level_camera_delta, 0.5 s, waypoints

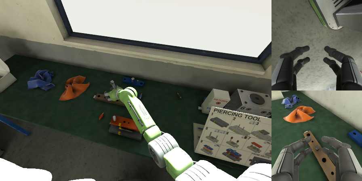R -177 682 551, -55 61 57, 72 0 69, 28, tips 18 -22 147, 18 22 146, -18 21 146, -18 -22 147. L -364 1072 -131, 1 95 -31, 78 -20 -60, 39, tips 18 28 147, 18 -28 146, -18 -28 146, -18 28 147. Base. Head 0 50. Camera 1645, 0 77 64, 100 0 0

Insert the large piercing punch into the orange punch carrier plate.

R487545517504503503501t500500500i500500500m500500500r500500500 L500500500500500500501t500500500i500500500m500500500r500500500 B500500500
